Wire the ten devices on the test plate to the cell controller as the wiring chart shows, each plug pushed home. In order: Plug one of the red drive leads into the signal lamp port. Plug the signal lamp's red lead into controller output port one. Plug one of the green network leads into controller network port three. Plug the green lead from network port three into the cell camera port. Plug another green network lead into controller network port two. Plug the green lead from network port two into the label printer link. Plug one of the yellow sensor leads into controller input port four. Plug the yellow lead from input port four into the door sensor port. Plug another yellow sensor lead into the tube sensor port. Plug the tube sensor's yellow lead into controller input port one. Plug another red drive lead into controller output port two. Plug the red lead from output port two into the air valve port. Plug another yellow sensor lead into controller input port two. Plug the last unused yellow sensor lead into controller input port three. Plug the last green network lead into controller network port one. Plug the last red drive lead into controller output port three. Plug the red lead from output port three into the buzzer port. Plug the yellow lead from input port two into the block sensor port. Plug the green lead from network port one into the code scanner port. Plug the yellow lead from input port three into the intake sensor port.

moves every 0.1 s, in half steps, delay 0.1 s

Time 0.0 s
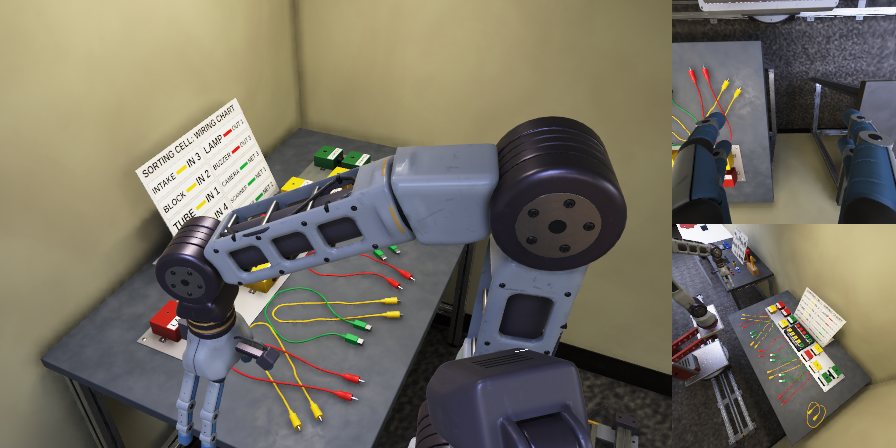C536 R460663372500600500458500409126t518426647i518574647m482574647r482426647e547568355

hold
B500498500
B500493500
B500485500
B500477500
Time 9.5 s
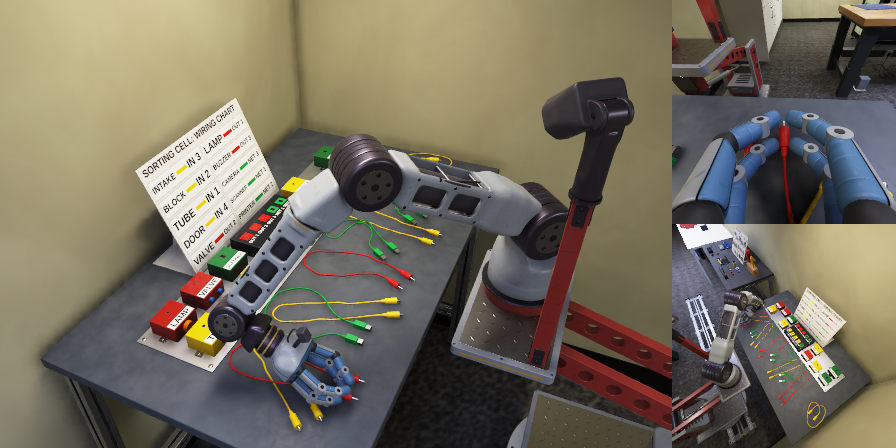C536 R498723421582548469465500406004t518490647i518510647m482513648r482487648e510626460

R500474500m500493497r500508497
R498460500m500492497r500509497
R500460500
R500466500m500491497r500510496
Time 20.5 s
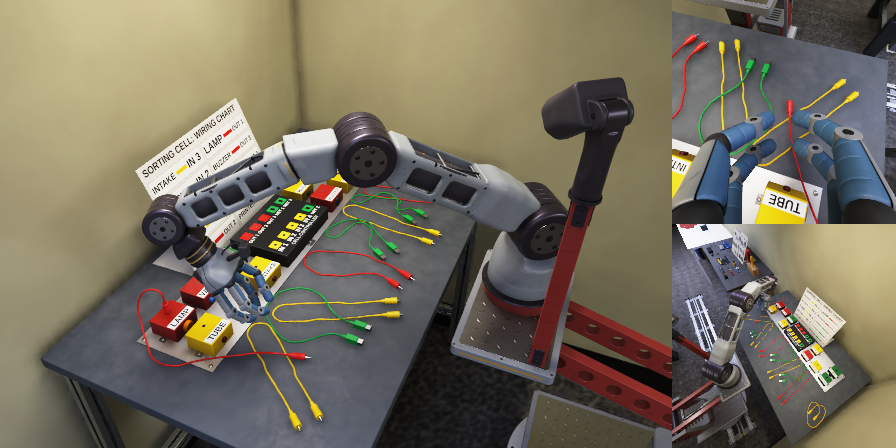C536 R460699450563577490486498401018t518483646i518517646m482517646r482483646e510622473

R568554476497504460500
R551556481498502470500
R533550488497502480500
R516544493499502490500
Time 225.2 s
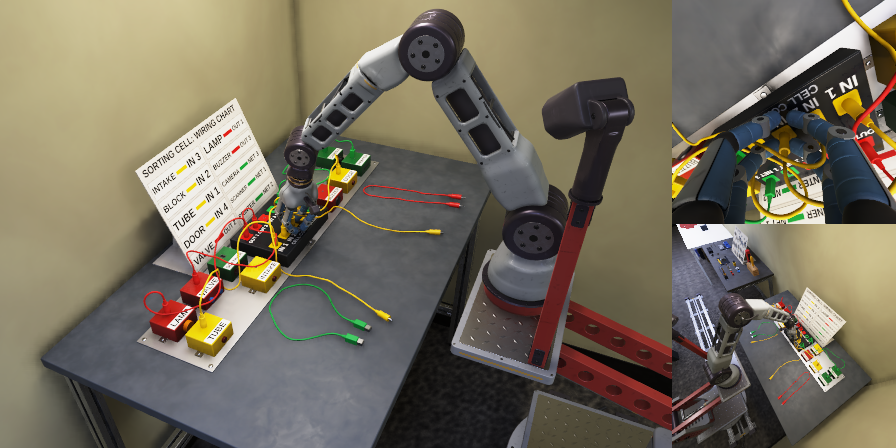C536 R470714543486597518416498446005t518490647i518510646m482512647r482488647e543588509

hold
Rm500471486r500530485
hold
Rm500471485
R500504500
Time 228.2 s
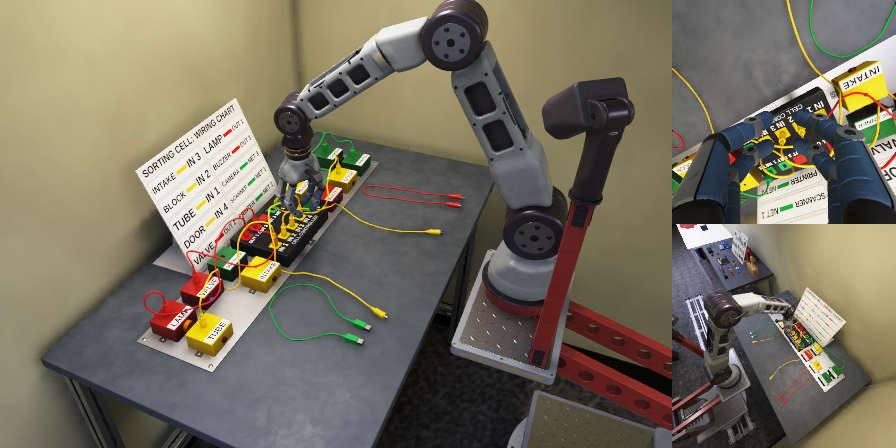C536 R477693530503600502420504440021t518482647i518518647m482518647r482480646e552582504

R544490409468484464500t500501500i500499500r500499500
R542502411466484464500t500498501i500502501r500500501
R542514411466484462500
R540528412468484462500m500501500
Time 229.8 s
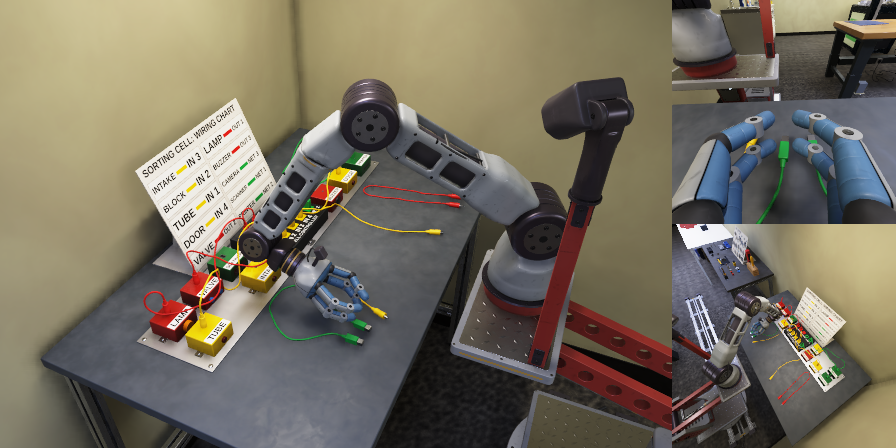C536 R506714467582541460456500410018t518483647i518517646m482517646r482483646e513614490

hold
hold
hold
R502504500500506502500
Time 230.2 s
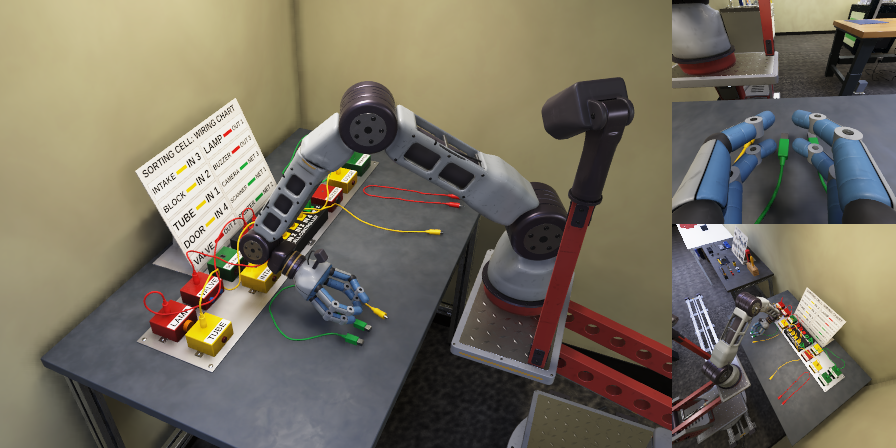C536 R506716467582542460456500410018t518483647i518517646m482517646r482483646e513615491

R504512502500512502500
R504518504502512500500
R502522502502512500500
R502524500
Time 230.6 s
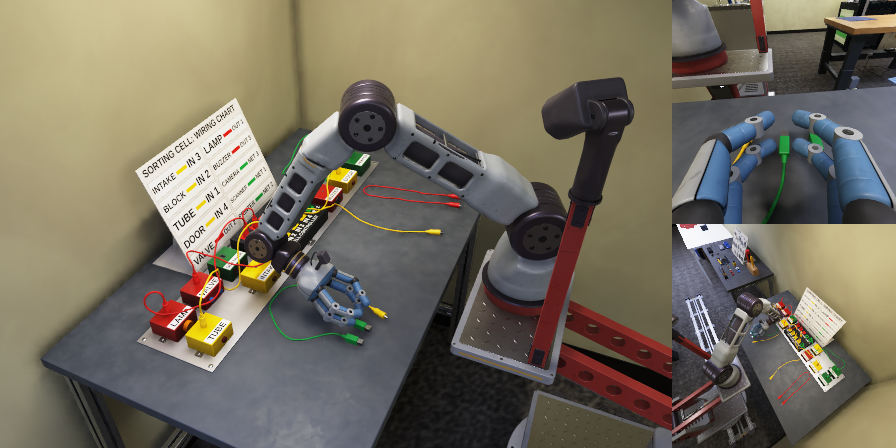C536 R507719468578543455450501414018t518483647i518517646m482517646r482483646e513615493

R502524502
R500518500
R500510500
R500506500
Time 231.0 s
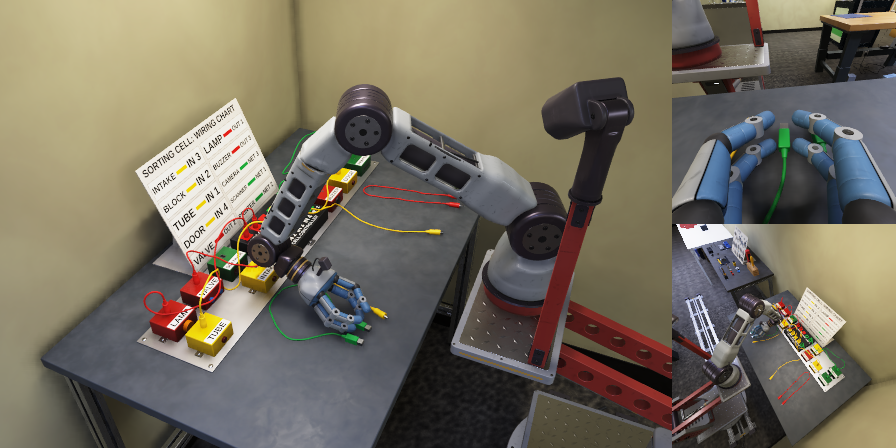C536 R507723468577543453448500415018t518483647i518517646m482517646r482483646e511618494

hold
hold
Rt500504500i500497500m500497500r500503500
Rt500505500i500495500m500496500r500504500
R500502500500500500500t500505500m500495500
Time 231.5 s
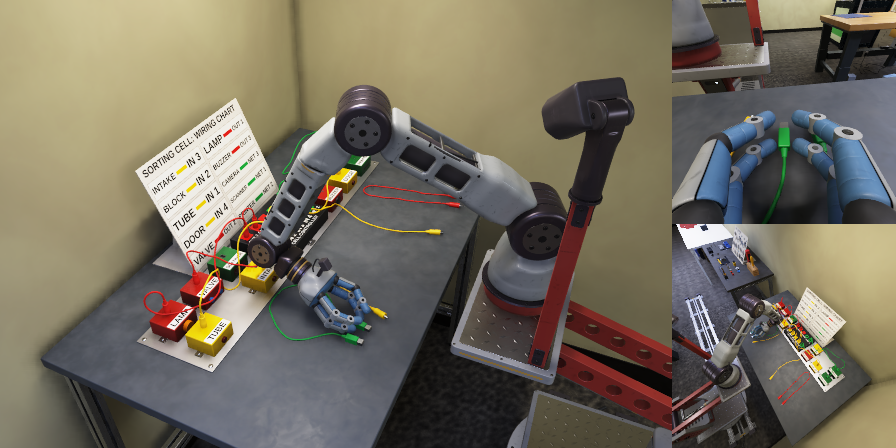C536 R507723468577543453448500415015t518484647i518516647m482517647r482484646e511618494

R500502500t500505500i500495500m500495500r500504500
Rt500505500i500495500m500494500r500504500
Rt500505500i500495500r500505500
Rt500505500i500495500m500499499r500499500
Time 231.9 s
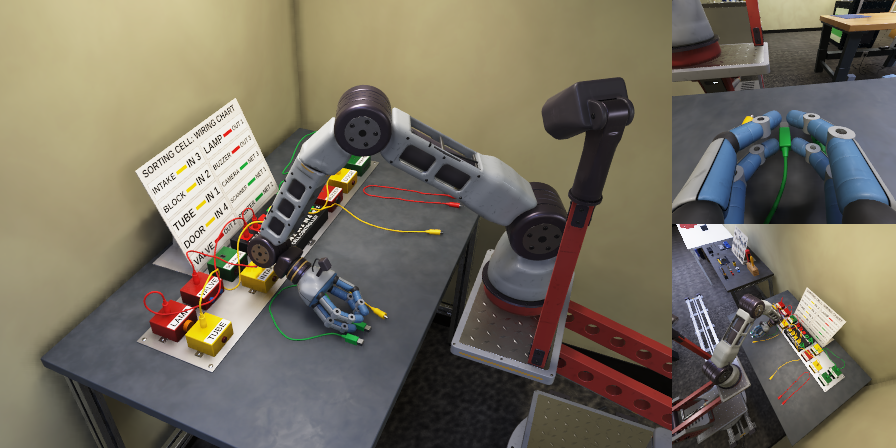C536 R507723468577543453448500415003t518491647i518510647m482515648r482487647e511618494

Rt500504500i500495500m500499499
Rt500497500i500502500m500494499r500503499
Rm500493499r500505500
Rm500492498r500506499
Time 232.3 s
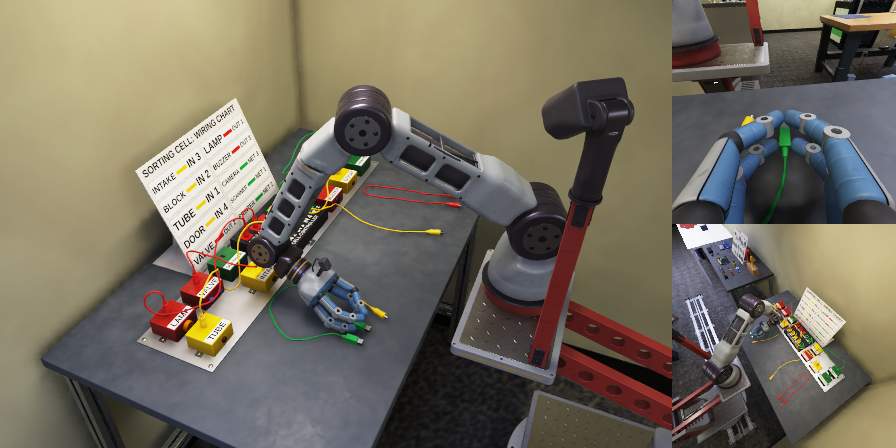C536 R507723467577543453448500415000t518492647i518508647m482515647r482486647e511618494

Rm500492498
R502500500m500491498
R502494500m500491497r500506498
R500482500m500490497r500507498
R500466500
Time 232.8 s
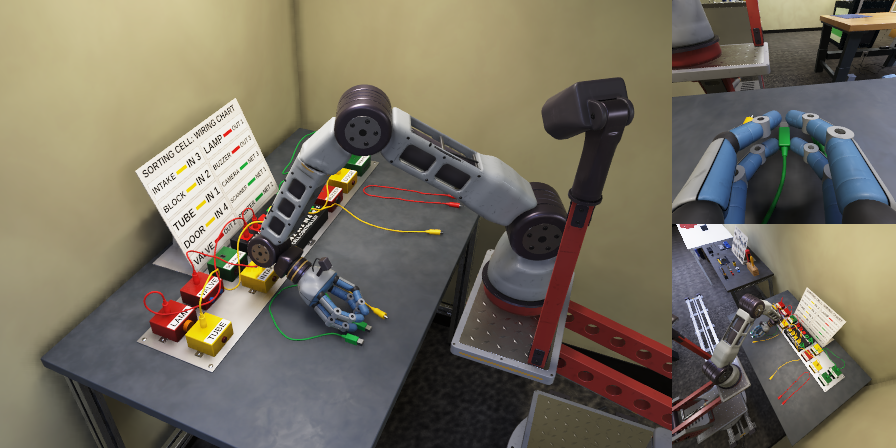C536 R507723468577543453448500415004t518490647i518510647m482513648r482487648e511618494

R500460500m500490496r500508497
R500462500m500490496r500509497
R500472500r500510496
Rm500489496r500511496
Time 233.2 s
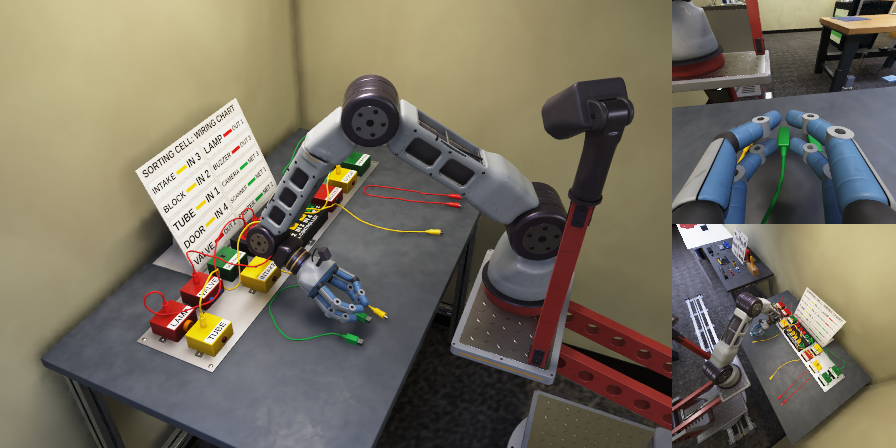C536 R507715468577543453448500415004t518490647i518510647m482512648r482486648e515613494

hold
Rm500489495r500512496
Rm500488495r500512495
R498496504502502500500r500513495
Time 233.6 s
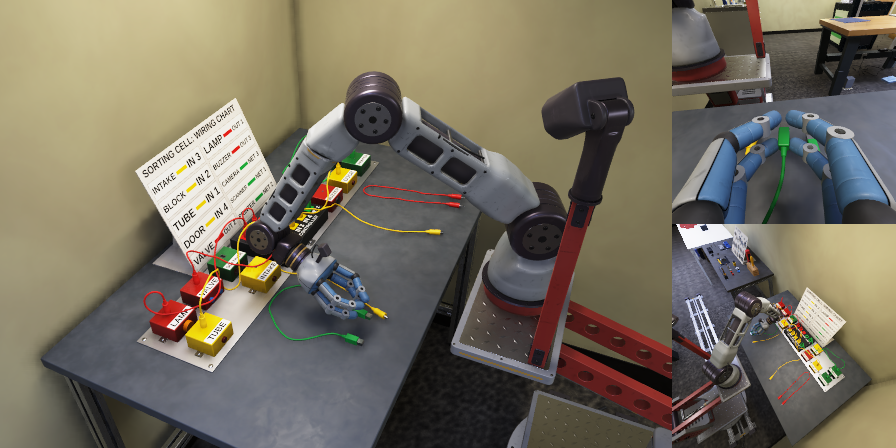C536 R507714468577543453448500415004t518490647i518510647m482512648r482486648e515612493

R493490512506504502500m500488495
R486480525514510505500m500487494r500514494
R477468539522516507500
R471454552530520508500r500515494
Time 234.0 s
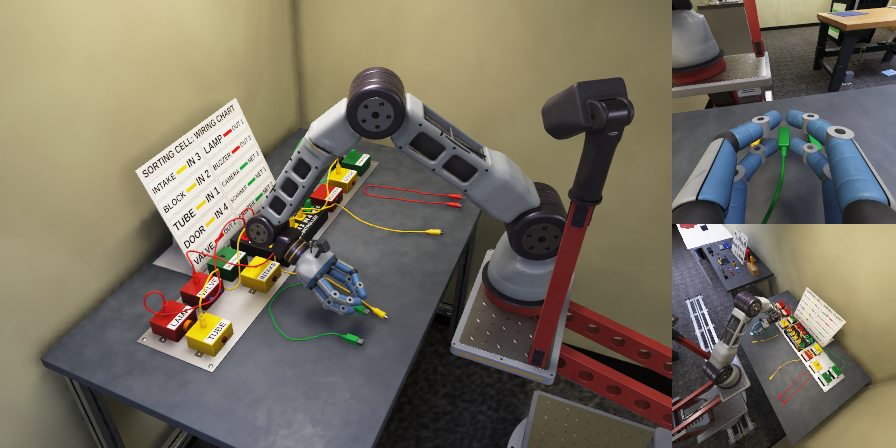C536 R505711470575546452444504417004t518490647i518510647m482512647r482487648e517609495

R464446562537524510500m500486494r500515494
R459442567541528513500
R457442569541528513500r500516493
R457444569541528511500m500485493
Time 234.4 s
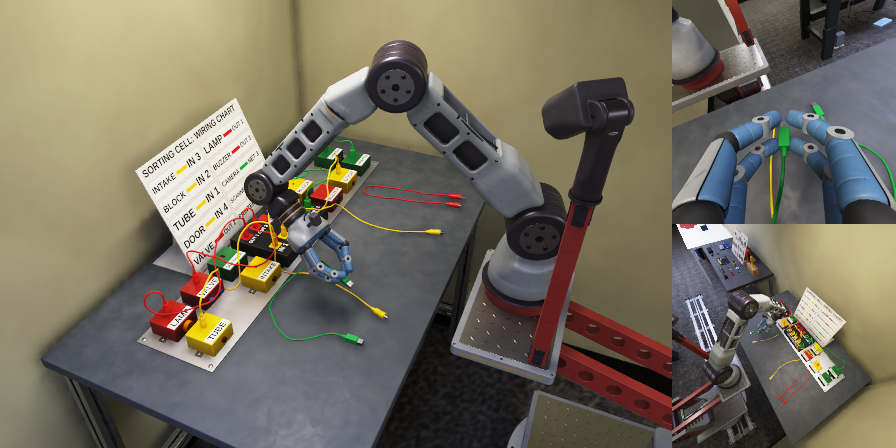C536 R498701483562564454430519432004t518490647i518510647m482513647r482487647e528598500

R457444569541528511500r500517493
R457450571541528513500m500484493
R453462573541526513500r500517493
R451476575541526513500m500483493r500518492
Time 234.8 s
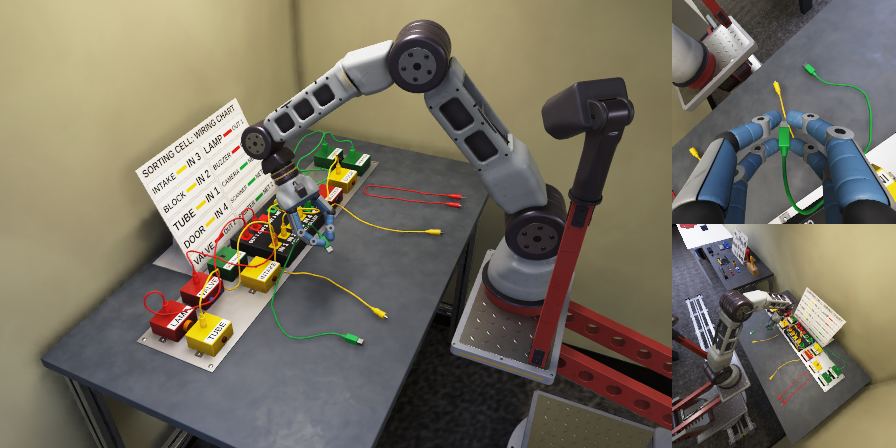C536 R488689499546582465415530457004t518490647i518510647m482513647r482487647e538590503

R451488581541528513500
R448498583541528513500m500483492
R446504585541528511500m500482492r500519492
R446506587541528511500
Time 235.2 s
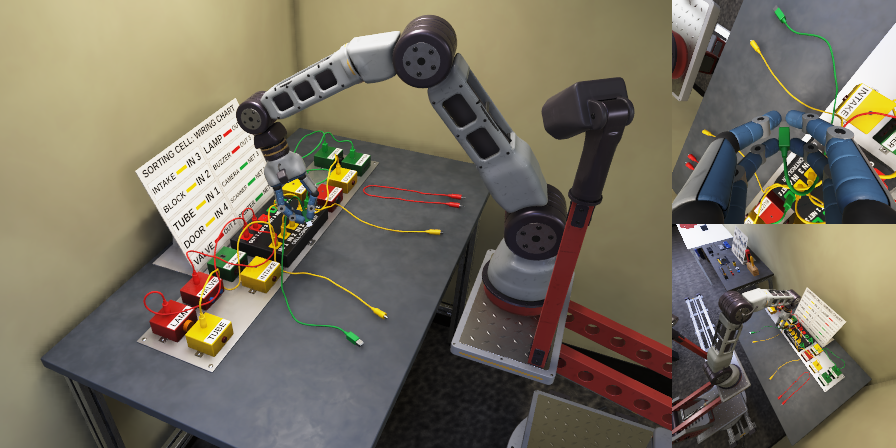C536 R477686517533593484406531485004t518490647i518510647m482513647r482487647e539590505

R446508587543526513500m500481492r500520491
R444508587543526513500
R444508587541526513500
R446512587541526513500m500480491r500520491
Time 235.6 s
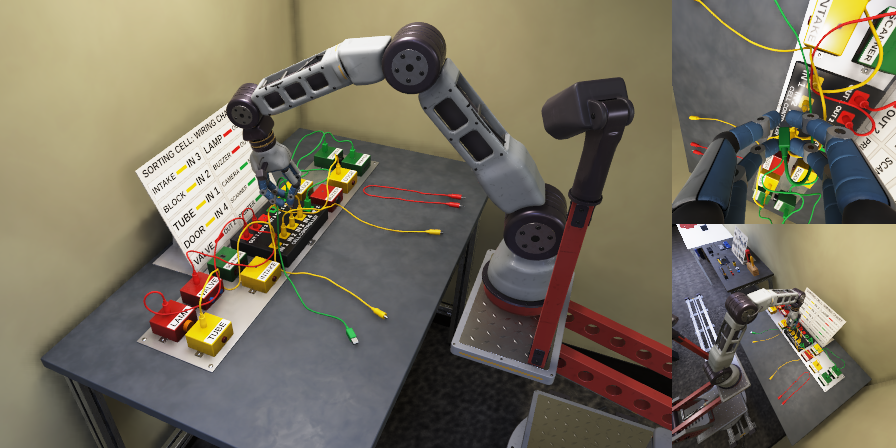C536 R464687537524597508404523515004t518490647i518510647m482513647r482488647e534594507

R446514585541526513500r500521491
R453522573535522510500m500479491r500521490
R464534556528516508500
R476544536518510505500m500479490r500522490
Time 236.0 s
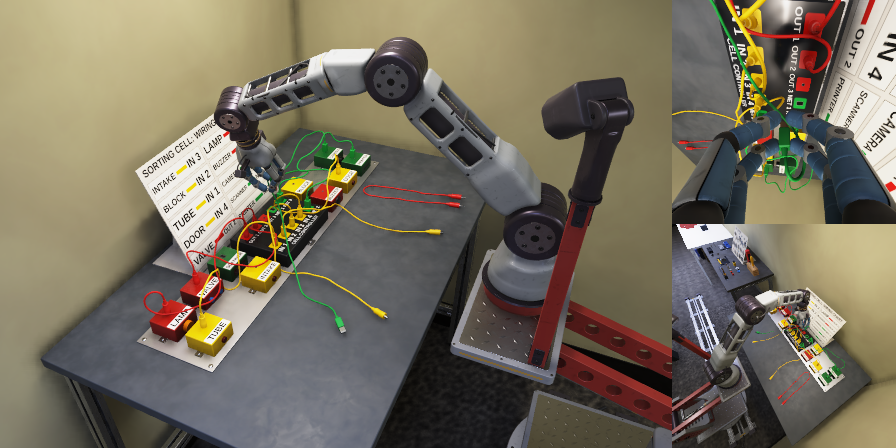C536 R453690556520593531408507538004t518490647i518510647m482513647r482488647e526602511

R489550519510506503500m500478490
R497544508
R500530500
R500518498m500477489r500523489
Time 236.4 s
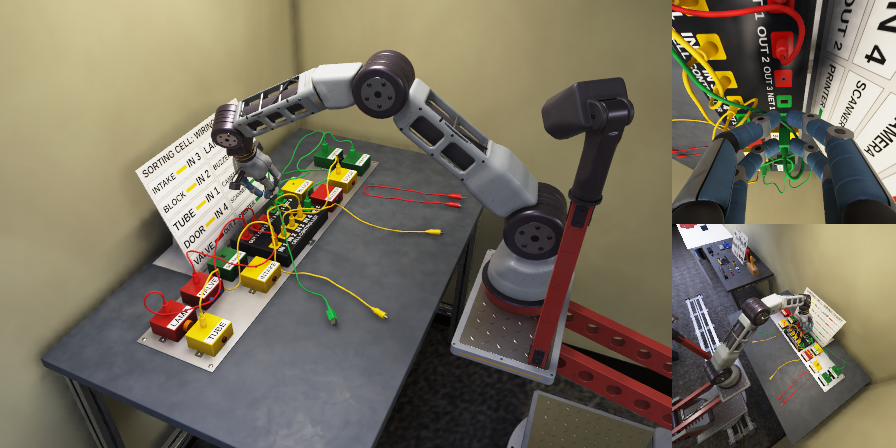C536 R450700562520590538410502543004t518490647i518510647m482513647r482488647e521608512

hold
Rm500476489
hold
Rm500476488r500524488
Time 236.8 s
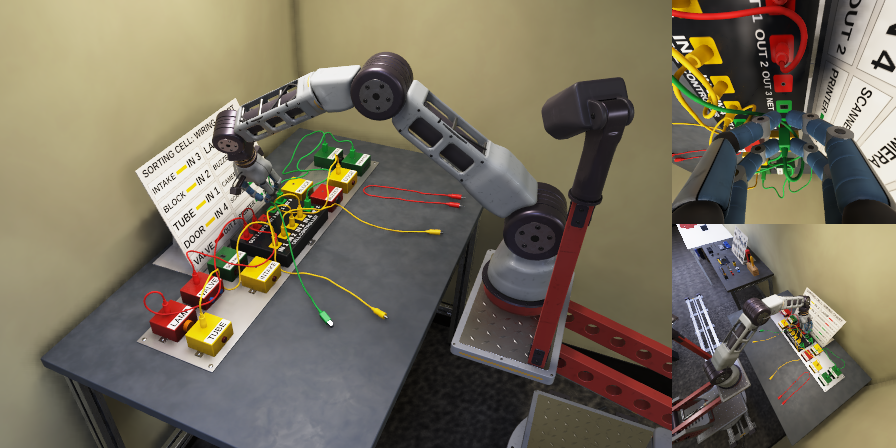C536 R450702561520590538410502543004t518490647i518510647m482512647r482488647e521609512

R500504500
R500514500502500500500m500475488
R502524500r500525488
R502532500502498502500
R500532502m500474487r500525487
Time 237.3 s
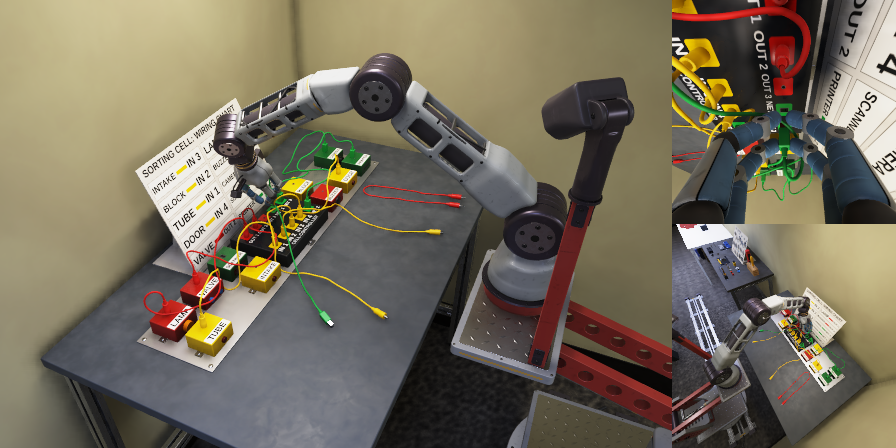C536 R450705561520590539410501543004t518490647i518510647m482512647r482488647e520610512

R500526500502500500500r500526487
R500518500
R500514500t500499500
R500512500m500473487
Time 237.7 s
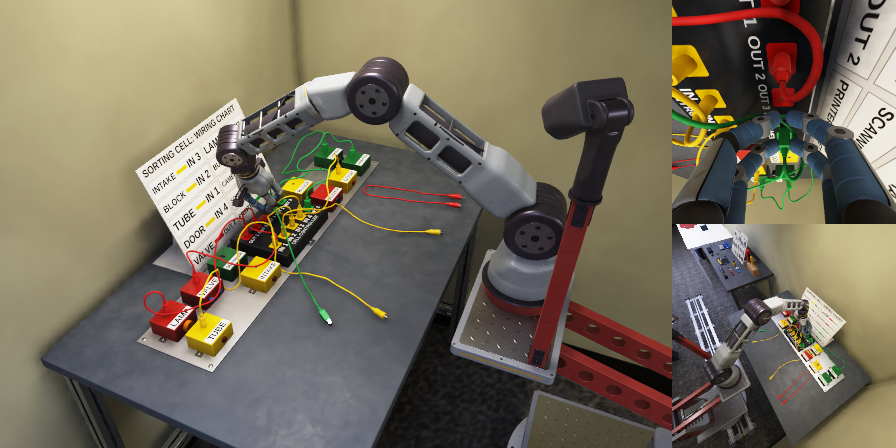C536 R450710562519590540410500543004t518490647i518510647m482512647r482488647e519612512

R500508500m500473486r500527486
R500508500
Rm500473486
Rm500472486
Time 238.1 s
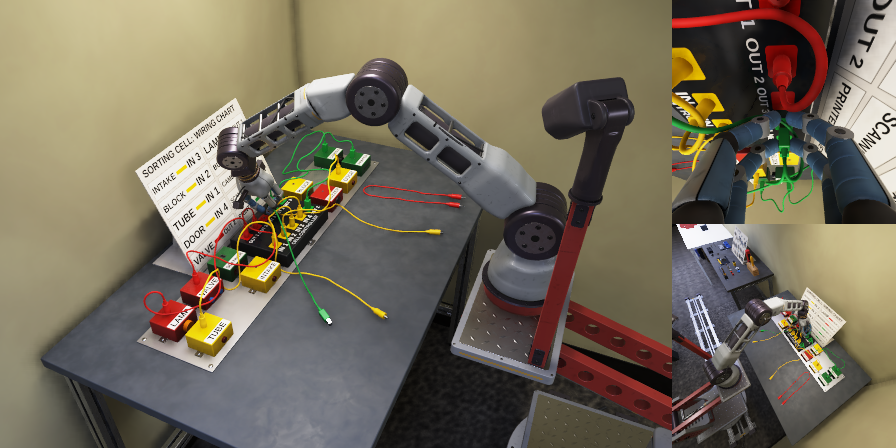C536 R450712562519590540410500543004t518490647i518510647m482512647r482488647e518612513

Rm500472485r500528486
hold
R502504500492500503500r500528485
R502502502481500509500m500471485
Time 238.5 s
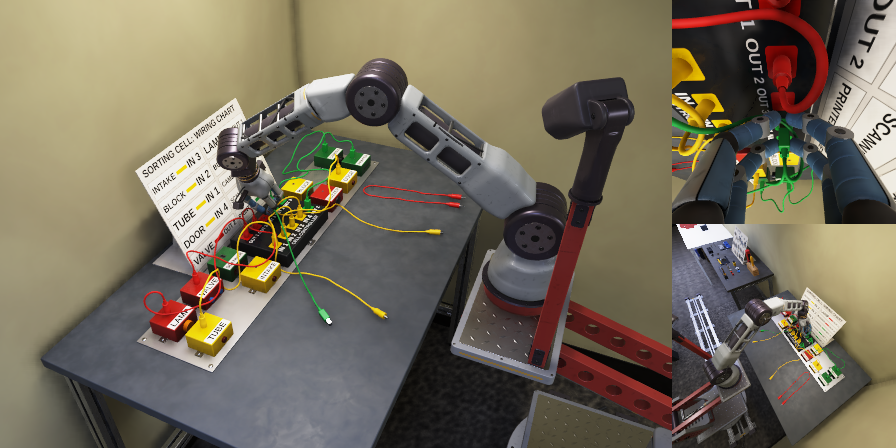C536 R450712562519590540410500543004t518490647i518510647m482512647r482488647e518612512

R502500504473500512500r500529485
R500500502469500514500
R500504500475500510500m500471484
R500512500488500505500
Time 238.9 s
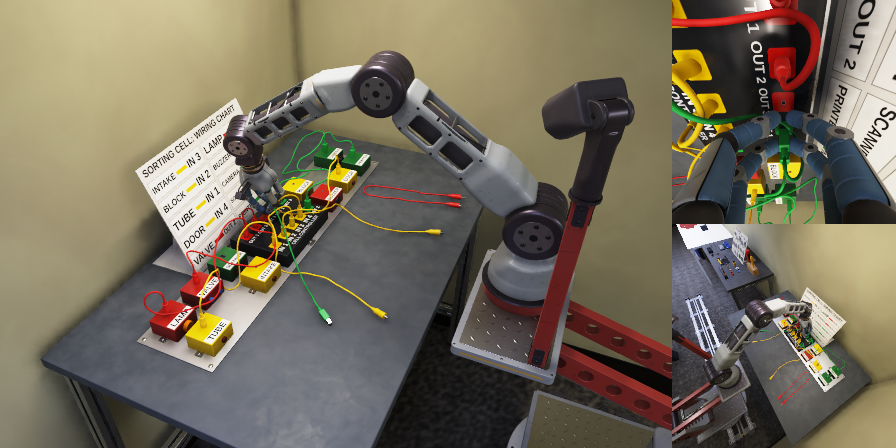C536 R450711562512596524410500543004t518490647i518510647m482512647r482488647e522610517

R500518498m500470484r500530484
R502520498
R500522498
R500524498m500470484r500531484
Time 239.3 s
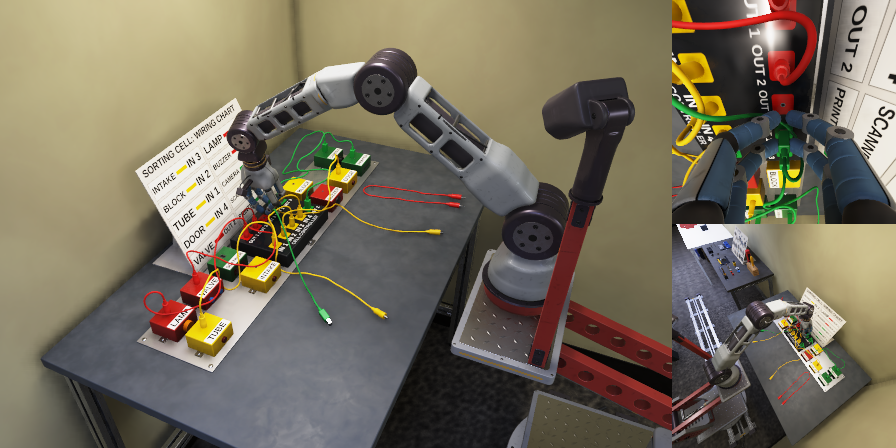C536 R450712561509598520410500543004t518489647i518510647m482512647r482488647e523609518

Rm500470484
hold
R502520498
Rm500469484r500532483
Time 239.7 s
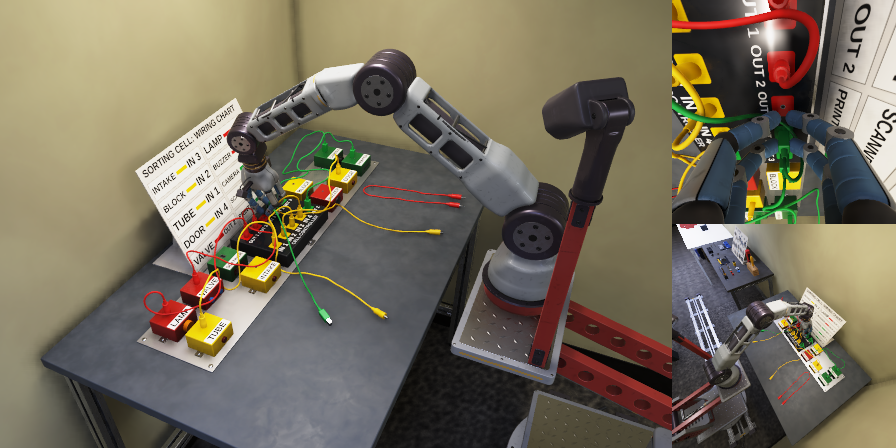C536 R450713561509598520410500543004t518489647i518510647m482512646r482488647e522610518

Rt501500500
R502514498
R502504500
R502502500t500503500i500496500m500490497r500510497
R502502500t499505500i500495500m500497499r500503499
Ri500495500m500498499r500502499
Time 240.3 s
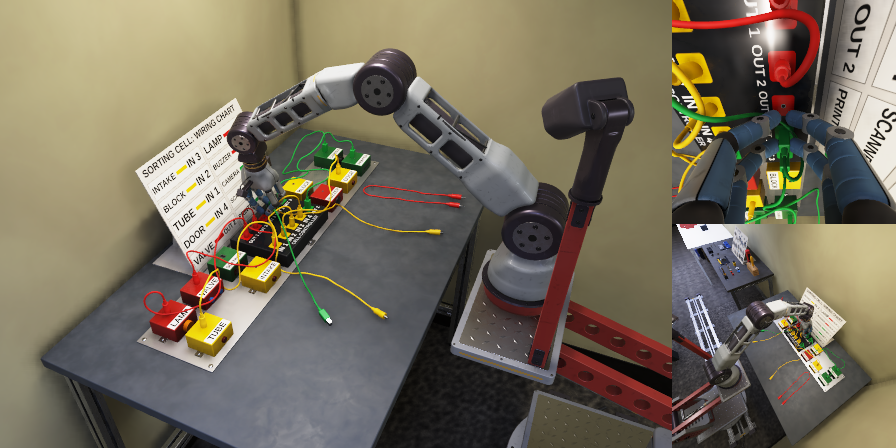C536 R450713561509598520410500543003t519490646i518510647m482512647r482488647e523610519

Rt499505500i500494500m500498499r500502499
Rt500505500i500494499
Rt500506499i500493499m500498499r500501499
Rt500508496i500488494m500489496r500511496
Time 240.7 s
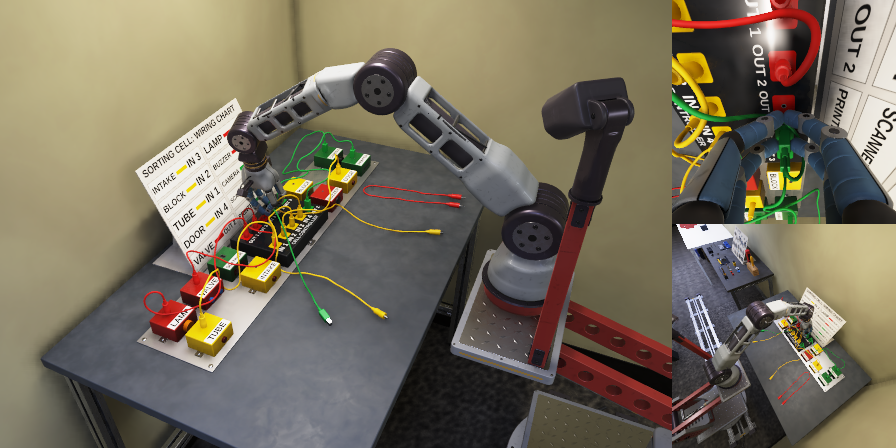C536 R450713561509598519410500543000t518494648i518507648m482514647r482487647e523610519

Rt500521488i500469481m500470485r500529485
Rt500531478i500456465m500456471r500543471
Rt500533475i500453460m500453465r500545466
Rt500529479i500457465m500457470r500541471
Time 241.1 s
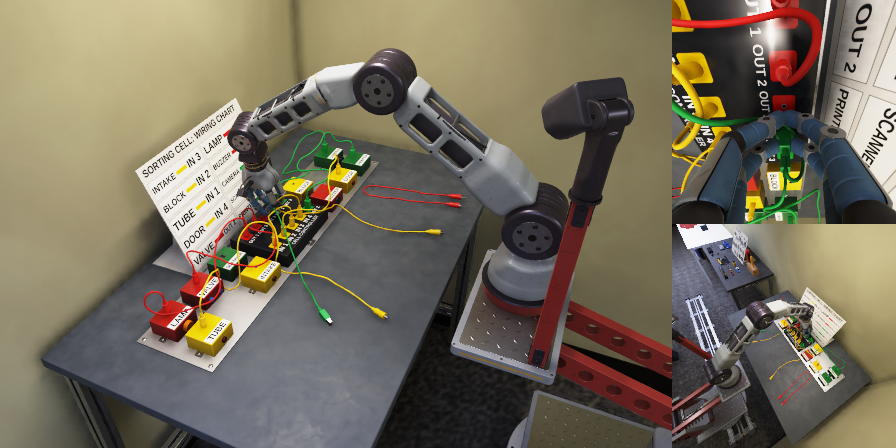C536 R450713561509598519410500543000t518496647i518505648m482513647r482489646e523610519

Rt500512491i500477484m500474486r500524487
Rt500491499i500503496m500498497r500501498
Rt500484501i500514499m500507500r500492501
Rm500508500r500491501
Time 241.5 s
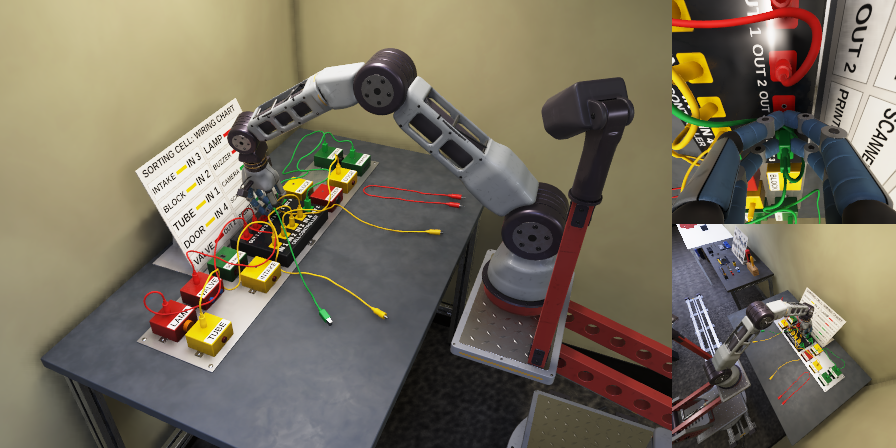C536 R450713561509598519410500543000t518494645i518505646m482513646r482488646e523610519

Rt500488502m500507501r500491501
Rt500493501m500506501r500496500
Rm500505501r500499500
Rr500501500
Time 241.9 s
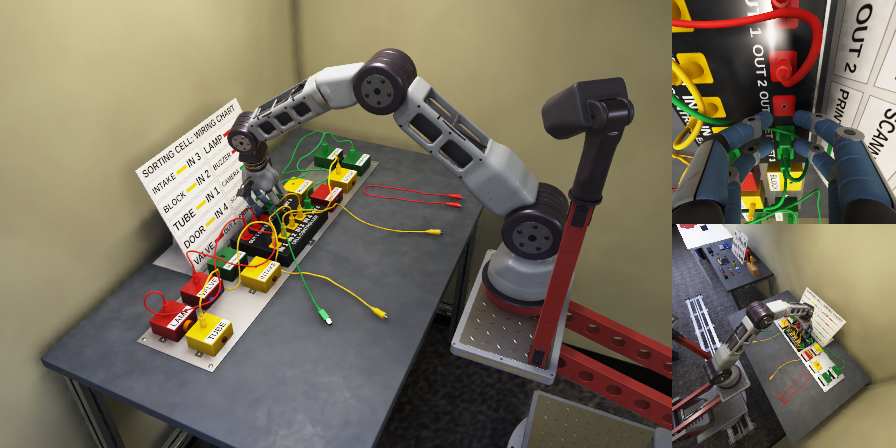C536 R450713561509598519410500543023t518480647i518519646m482519646r482479647e523610519

hold
Rt500499500i500499500m500502501r500502500
Rt500505499i500494499m500494499r500507498
Rt500509497i500489496m500489496r500511496
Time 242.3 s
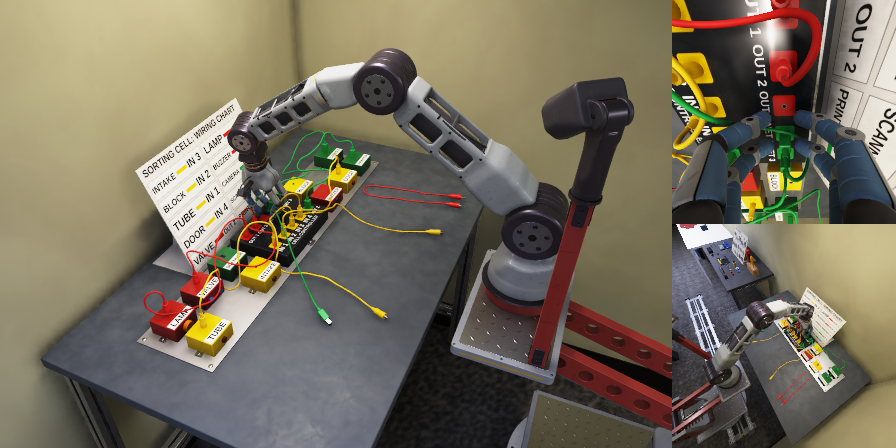C536 R450713561509598519410500543024t518478647i518519646m482520646r482480647e523610519

R500494500m500489497
R500486500t500504499i500495499m500494499r500505499
R500468500t500494502i500509503m500506502r500492502
R500446500m500507502r500491503
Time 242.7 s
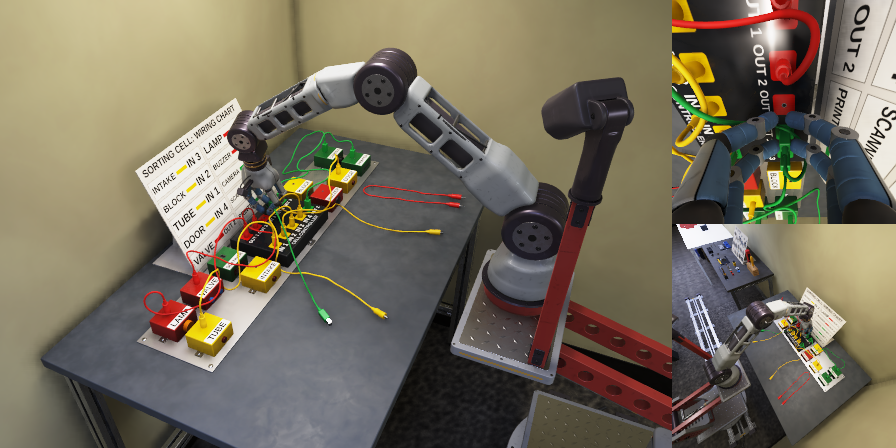C536 R450712561509598519410500543006t518487644i518509643m482514645r482487645e523609519

R508434503496498500500r500492502
R516448503494496498500m500503501r500497501
hold
R502498500500498500500
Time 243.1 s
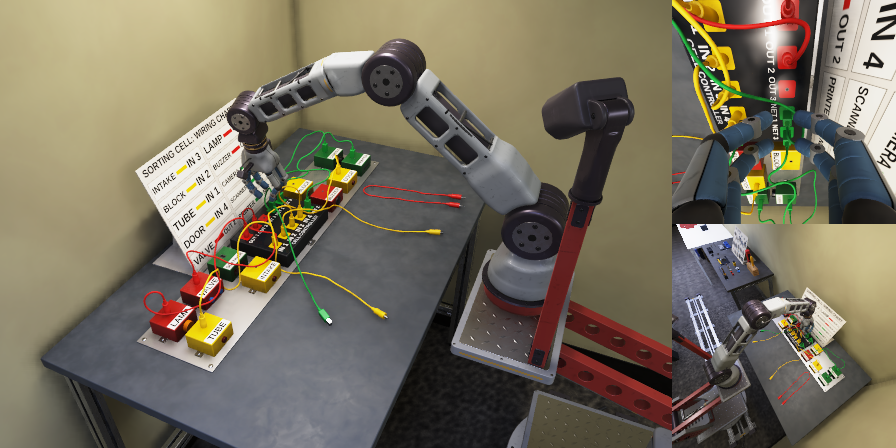C536 R452700562509598517409502541022t518480646i518519646m482520647r482479647e527604518

Rm500499499
R500500500500500500500
hold
hold
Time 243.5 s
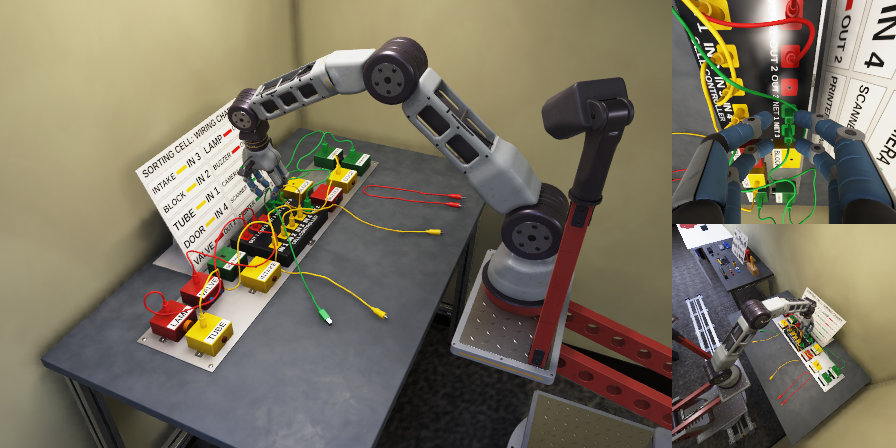C536 R452700562509598517409502540023t518480646i518519646m482520647r482480647e528604518

R502492500t500501500i500499500r500502499
R506482500498498500500i500498500m500498500r500504499
R522474503494494498500t500507498i500489497m500490497r500512496
R542470507488488493500t500502500i500499500m500498500r500502500
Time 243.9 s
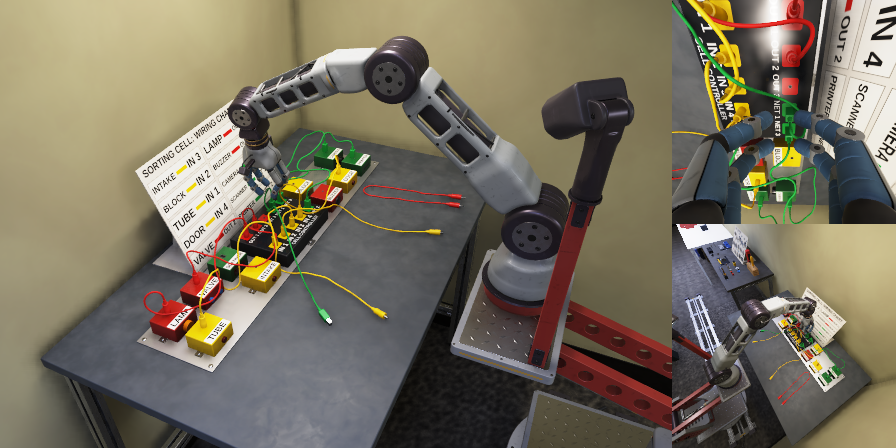C536 R453698562509598516408502540021t518481646i518519646m482519646r482481646e528603518

R569472511479478491500t500506499i500492498m500493498r500507498
R593480514471470486500t500498501i500505502m500504502r500495502
R609484517467466484500i500504501
R615488518465464484500
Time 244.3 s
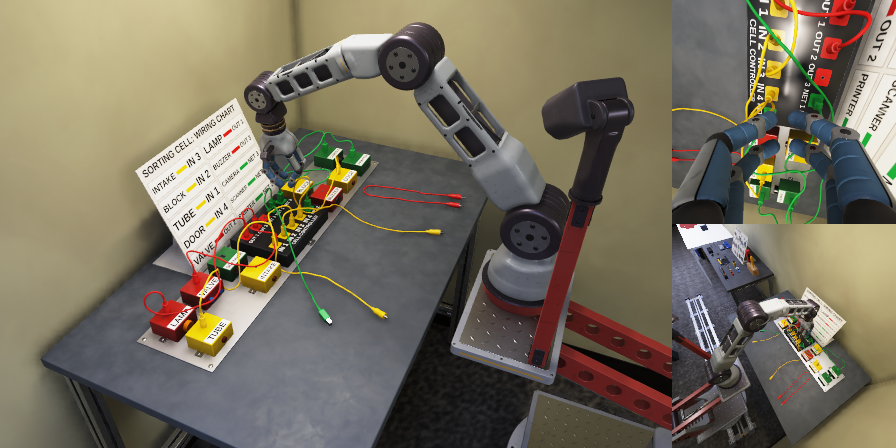C536 R467692564514599504404513524010t518486645i518512645m482513645r482487645e536597521

R617490518465464484500
R615492520465464484500
R615496520465464482500
R615498520463464482500
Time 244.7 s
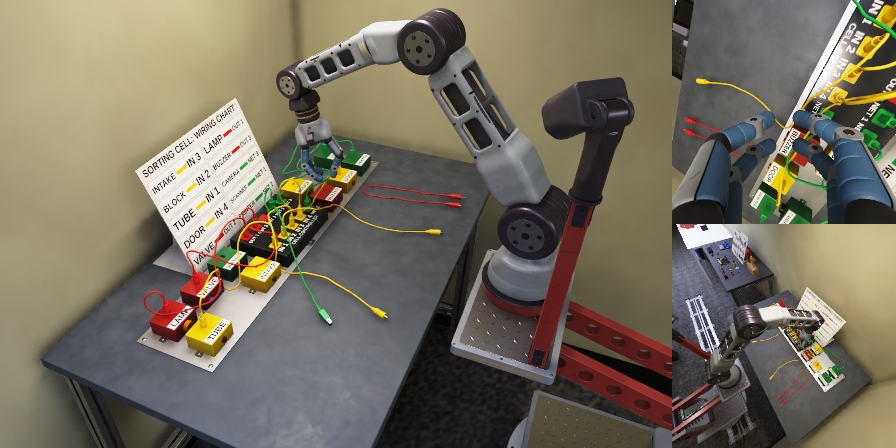C536 R493690567527595484404526492019t518483646i518518646m482517647r482482647e546592527

R615506520463462482500
R613516521465462482500
R611526521465462482500
R611530521465462482500
